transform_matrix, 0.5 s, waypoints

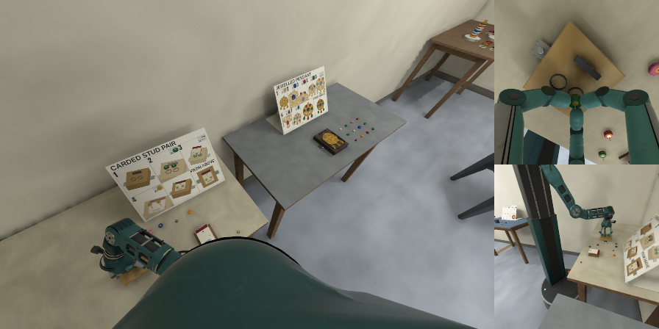R 293 394 44, -1 0 -100, 58 -81 -1, 14, tips 0 -18 136, 13 7 136, -12 7 136. Base. Camera 103 -12 852, 58 -10 -81, -17 -99 0
matrix: 0.813 0.582 -0.007 0.293 0.582 -0.813 0.002 0.394 -0.005 -0.005 -1.000 0.044; gripper: 0.014; thumb: 0.000 -0.018 0.136; index: 0.013 0.007 0.136; middle: -0.012 0.007 0.136
base: 0.000 0.000 0.000

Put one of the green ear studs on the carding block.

matrix: 0.813 0.582 -0.006 0.293 0.582 -0.813 0.004 0.395 -0.003 -0.006 -1.000 0.032; gripper: 0.000; thumb: 0.000 -0.015 0.134; index: 0.011 0.003 0.133; middle: -0.010 0.004 0.134
